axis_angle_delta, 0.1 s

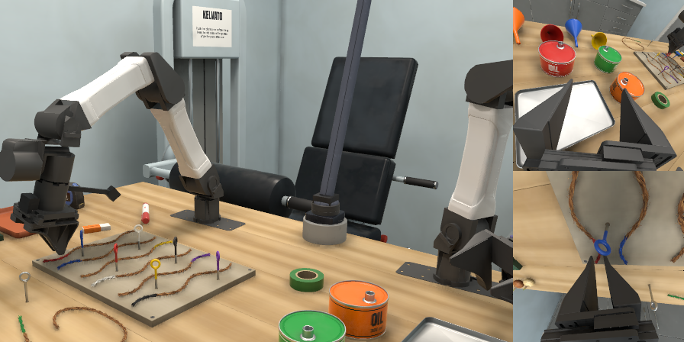R 452 -343 839, 16 -20 -97, 3 98 -20, 16. L 296 380 920, 77 -57 -30, -55 -82 15, 75. Camera 1006 501 1208, -80 -55 -22, -57 82 1

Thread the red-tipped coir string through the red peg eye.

right position: 0.2 0.0 -0.7; rotation: -0.01 -0.06 1.00 0.6
